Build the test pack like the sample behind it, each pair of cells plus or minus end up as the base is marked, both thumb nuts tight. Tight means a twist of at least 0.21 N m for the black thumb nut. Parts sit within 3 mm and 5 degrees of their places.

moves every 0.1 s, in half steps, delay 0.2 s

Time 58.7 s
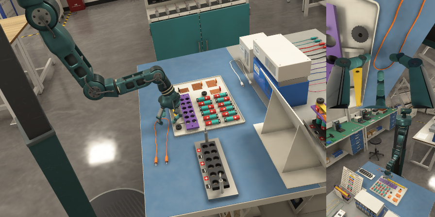C534 R466713533471595506406470518052t500465652i529517653m471517653e402648519

Rt500508498
hold
R501498499
R508490500
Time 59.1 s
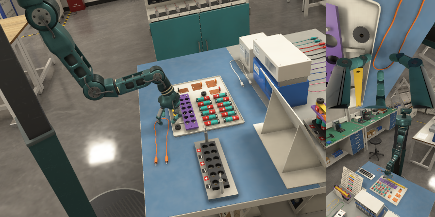C534 R466713533471595506406470518050t500466653i529517653m471517653e402648519

R509466502
R509442505500502500500t500503500i497498500m503498500
R528430520496512499500t500503501i495497500m505497500
R550432537491524498500
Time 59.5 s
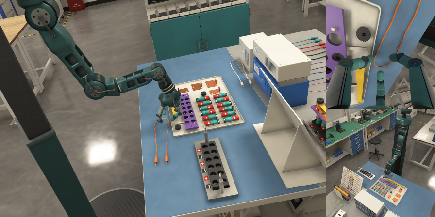C534 R467708533470595506407469519046t500473651i529517653m471517653e403648519

R568436553487532494500t500502501i495497500m505497500
R572442560485534492500t500499500i498499499m502499499
R574442564484536488500t500507498i490494496m510494496
R573440566484536488500t500501500i498499500m502499500
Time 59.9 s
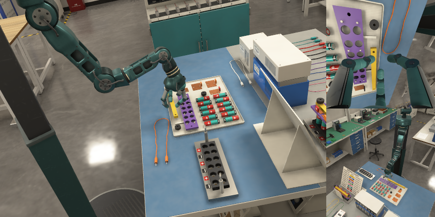C534 R480693543475597504412476540035t500475652i523513653m477513652e417642527

R567438566484536485500t500505498i493496497m507496497
R563434565486534482500t500497502i502501502m498501502
R560434562488532481500t500498501
R554438557488532481500
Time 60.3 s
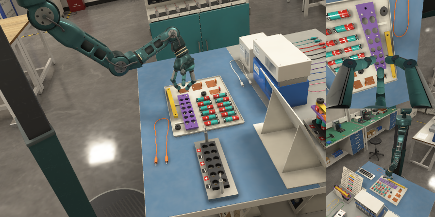C534 R495680556486599498423490564024t500479651i517510650m483510650e431631540

R545446546489526482500
R534454536492520485500
R523466526497514489500
R515476516498510493500
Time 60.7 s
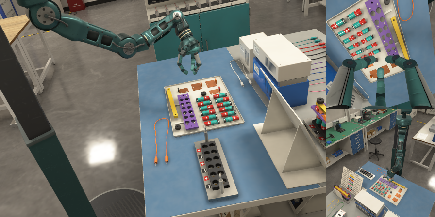C534 R505668566498600492437505577029t500477652i520511653m480511653e439618550

R507490507498506496500
R503496503
hold
hold
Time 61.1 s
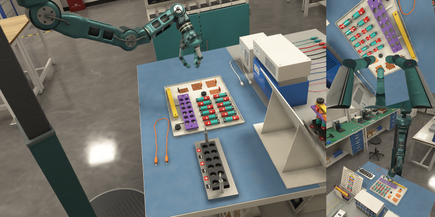C534 R507665569501600491441508581029t500477652i520511653m480511653e441615553

R499504499
R499512499e499514499
R500526500e499528499
R500538500e500540500
R501548501e500544500
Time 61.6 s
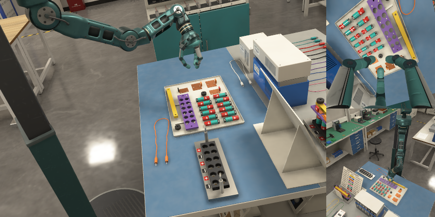C534 R507666568501600491441508580029t500477652i520511653m480511653e441616552

R500554500e499546499
R500550500e499544499
R500544500e499544499
R500544500e500544500
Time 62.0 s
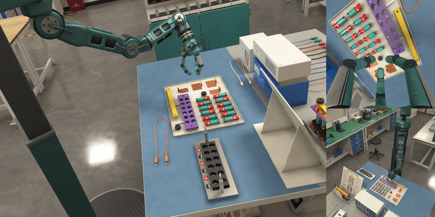C534 R507677568501600491441508580029t500477652i520511653m480511653e440627552

R500544500e500544500
R500542500e500544500
R500544500e500546500
R500544500e500546500
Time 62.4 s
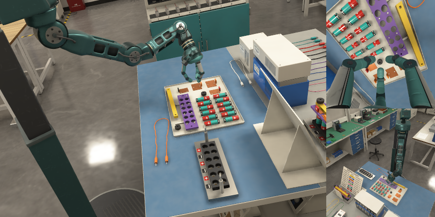C534 R507687568501600491441508580029t500477652i520511653m480511653e441636552

R500546500e500546500
R500546500e500546500
R500542500e500546500
R500532500e500544500
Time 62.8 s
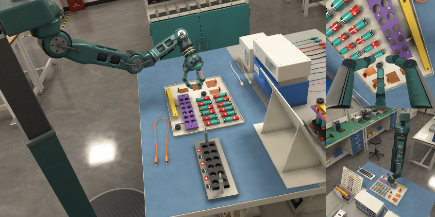C534 R507696568501600491441508580029t500477652i520511653m480511653e441646552

R500518500e500530500
Re500510500
hold
hold
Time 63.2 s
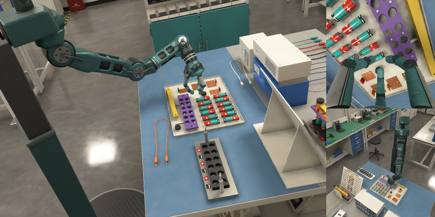C534 R507702568501600491441508580029t500477652i520511653m480511653e441652553

hold
hold
R500510500
R500520500
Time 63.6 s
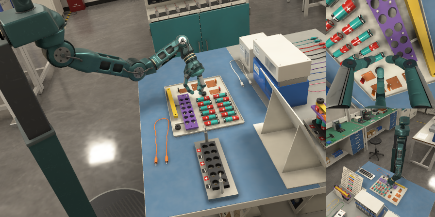C534 R507702568501600491441508580029t500477652i520511653m480511653e441652553

R500524500
R500522500
hold
R500506500
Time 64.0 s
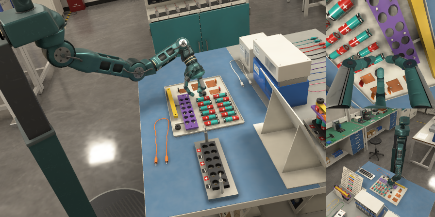C534 R507706568501600491441508580029t500477652i520511653m480511653e440652552

hold
hold
R500498500
hold
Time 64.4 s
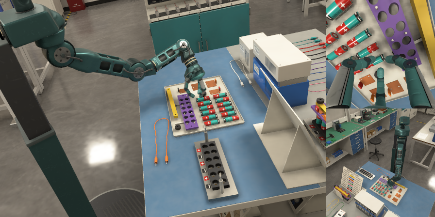C534 R507707568501600491441508580029t500477652i520511653m480511653e440652552

hold
hold
R500512500
R499522501
R499528501501500499500
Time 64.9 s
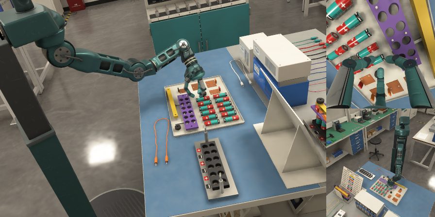C534 R507707568501600491441508580029t500477652i520511653m480511653e440652552

R499528501
R500528500
R500524500
R500514500
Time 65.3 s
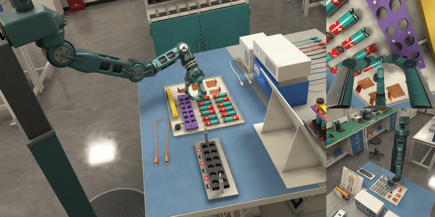C534 R507713569501600491441508580029t500477652i520511653m480511653e440653552

hold
Rm499501500
Rt500504500i496497500m504498500
hold
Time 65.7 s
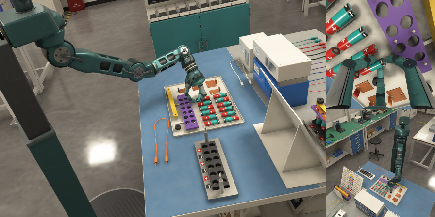C534 R507715569502600492441508581029t500477652i520511653m481511652e440653552

Rt500504500i495497500
Rt500499500i495497500m499500500
Rt500504498i495497497m504498498
Rt500509496i491495494m510494495
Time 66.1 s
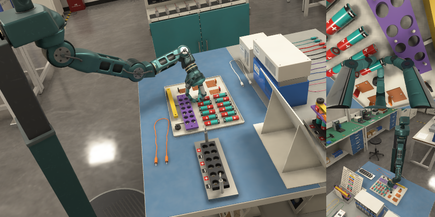C534 R507715569502600492441508581023t500479653i516509653m483510652e440653552

Rt500512495i489494493m514492493
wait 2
Ri491495495m512492494
Rm512492494
hold
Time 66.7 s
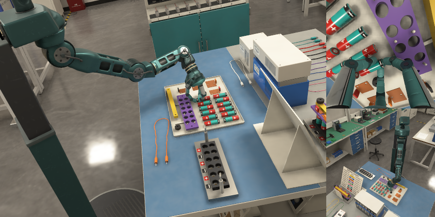C534 R507715569502600491441508580018t500481652i513507651m485509651e440653552

hold
R500488500m512492494
R501474499501502501500m512491494
R507456493504508501500m512491494
R513444480508514500500i492495496m512491493
R525446461517526496500m512491493
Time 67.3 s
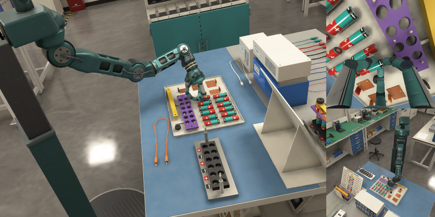C534 R507710568501600493443506582018t500481652i513507651m484509652e441653552

R534454442524540495500m512491493
R539462430531548493500m511491493
R540468426532548491500m511490493
R537476423532548491500m511490493
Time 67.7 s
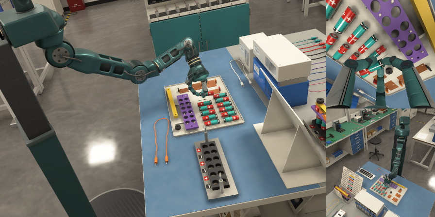C534 R513701560504600505462497592018t500481652i513507651m485509652e444652546

R536476425533548490500m511490493
R532480423533548490500m511490493
R531482421532548488500m511490493
R530484419533548487500m511490493
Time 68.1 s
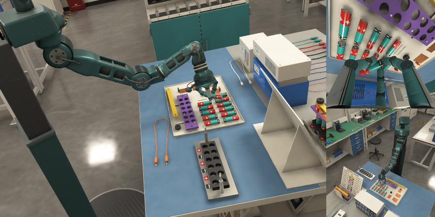C534 R521696545516595526494474597018t500481652i513507651m485509652e448653533

R529486421532546486500m511489493
R526486421533546484500i492495496m511489493
R523486421533546484500i493496496m511489492
R519486420533546484500t499511495i493496497m511489493
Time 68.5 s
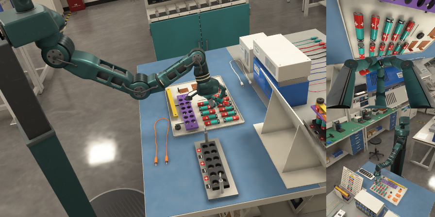C534 R528692526540583540525449582018t500481652i513507651m485509652e448657516

R517486418532546483500t499511495m511489493
R514486419533546481500t499511495m511489493
R512484422533544481500t499511495m511489493
R509484422533544481500t499511495m511489493
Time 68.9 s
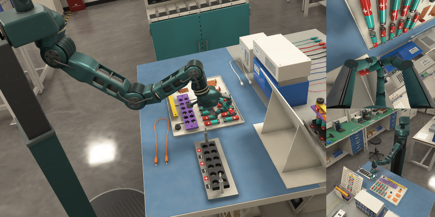C534 R533689509563567540541428555018t500481652i513508651m485509651e443661505

R506484422536544481500t499511495m511489493
R503484422536544481500t499511495m511489493
R500482422536544481500t499511495m511488493
R496480424534544480500t499511495i494496497m511488493
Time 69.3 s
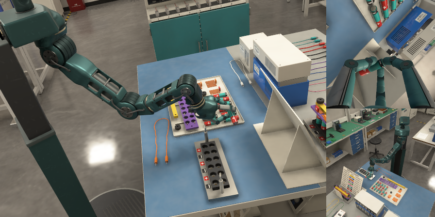C534 R535685492582548531543412521018t500481652i513508651m485509651e437665497

R491482424534542480500t499511495m511488492
R488482424537542480500t499511495m511488492
R486480423539542478500t499511495m511488492
R482482424539540478500t499511495m511488493
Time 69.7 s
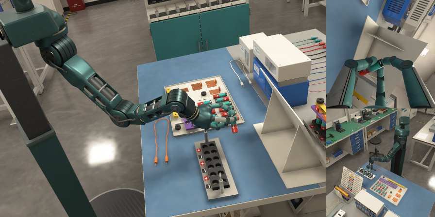C534 R534681478594531516533406489018t500481652i513508651m485509651e431669493

R479482425539540478500t499511495i495497498m510488493
R475482426539538478500t499511495i496497498m510488493
R472484426539538478500t499511495m510488493
R468484428540538477500t499511495m510488493
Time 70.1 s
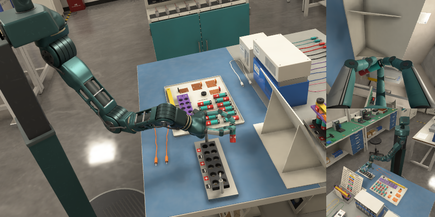C534 R531677461599515493510411456018t500481652i512507651m485509651e423673490

R465488428540538477500t499511495i496497498m510488493
R463490431537534477500t499511495i496497498m510488493
R463494434534532477500t499511495i497497498m510488493
R466498445532528480500t499511495m510488493
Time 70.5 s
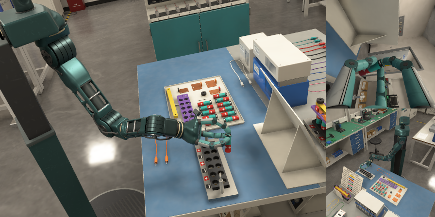C534 R523673443594504467478431431018t500481652i512507651m485509651e415677489

R472502456525522485500t499511495m510488493
R479506470516516488500t499511495m510488493
R486508479510510492500t499511495m510488493
R494506492t499511495i497497499m510488493
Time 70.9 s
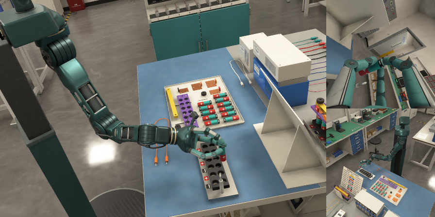C534 R517673434588501453461447425018t500481652i512507651m485509651e411678490

R499502499501502499500t499511495i497497499m510488493
Rt499511495i497497498m510488493
Rt499511495i497497498m510488493
Rt499511495i497497498m510488493
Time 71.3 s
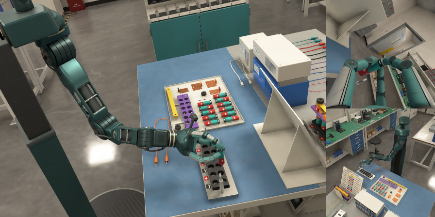C534 R516674432586500450456450425018t500481652i512507652m485509651e410679490

Rt499511495i497497498m510488493
Rt499511495i497497498m510488493
Rt499511495i497497498m510488493
Rt499511495i497497499m510488493
Rt499511495i498497499m510488493
R500500500t499511495i497497499m510488493
R500512500501500499500t499511495i497497498m510488493
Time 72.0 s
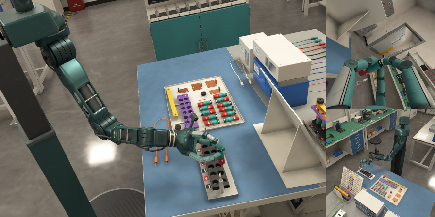C534 R516674432586500450456450425018t500481652i513507651m485509651e410679490

R500526503t499511495i497497498m509488493
R500548503503500497500t499511495i497497498m509488493
R502562504t499511495i498497499m510488494
R500566503500500500500t499512495i498497499m510488493
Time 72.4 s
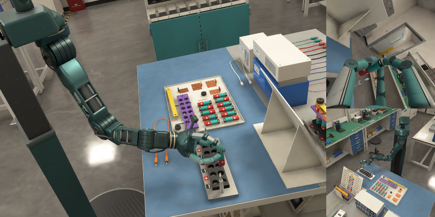C534 R516678432586500450456451425018t500481652i512507651m485509651e409679491

R500562500497498503500t499512495i498497499m510488493
R500548497t499511495i497497498m510487493
R498530496499500501500t499511495i497497498m510488493
R500514497t499511495i497497498m510488493
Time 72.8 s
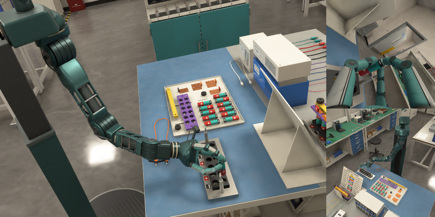C534 R516691432587500450457451424018t500481652i513507652m485509651e409680491

R500504500499500501500t499511495i498497499m510488493
Rt499511495i498497499m510488493
Rt499511495i498497499m510488493
Rt499511495i498497498m510488493
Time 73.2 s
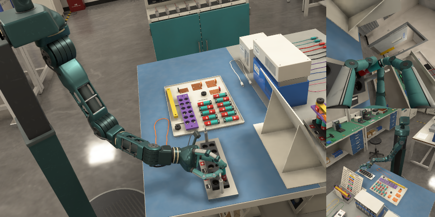C534 R516694432587500450457450425018t500481652i512507651m485509651e409679491

Rt499511495i498497498m510488493
Rt499511495i498497499m510488493
Rt499511495i498497499m510488493
Rt499511495i498497499m510488493
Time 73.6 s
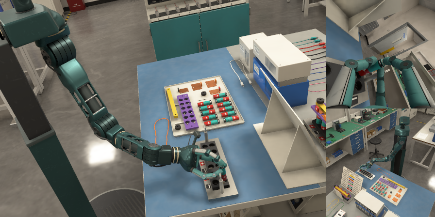C534 R516694432587500450457450425018t500481652i513507651m485509651e409679491

Rt499511495i498497499m510488493
Rt499511495i498497499m510488493
R499504499t499511495i498497499m510488493
R499508499501500501500t499511495i498497498m510488493
R499510499t499511495i498497498m510488493
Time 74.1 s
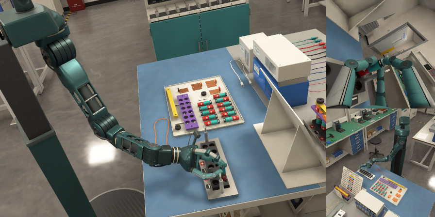C534 R516694432587500450457450425018t500481652i513507652m485509651e409679491

R500512500t499511495i498497499m510488493
R500512500t499511495i498497499m510488493
R500510500t499511495i498497499m510488493
R500506500t499511495i498497499m510488493
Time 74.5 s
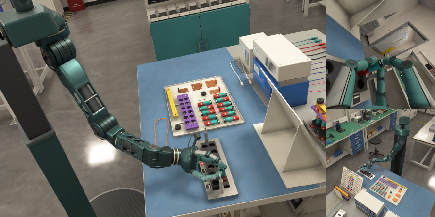C534 R516696432587501450457450425018t500481652i513507651m485509651e410679491

Rt499511495i498497499m510488493
Rt499511495i498497499m510488493
Rt499511495i498497499m510488493
R499500501t499511495i498497499m510488493
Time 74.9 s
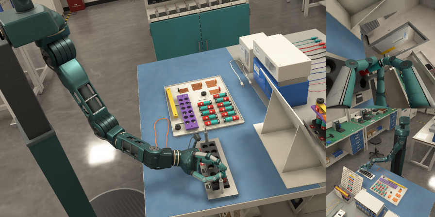C534 R516698432587501450457450425018t500481652i513507652m485509651e410679490

R499506501t499511495i498497498m510488493
R500512500t499511495i498497498m510488493
R500514500t499511495i498497499m510488493
R500510500t499508496i498498499m508492495
R500506500t500503499i499499500m503497499
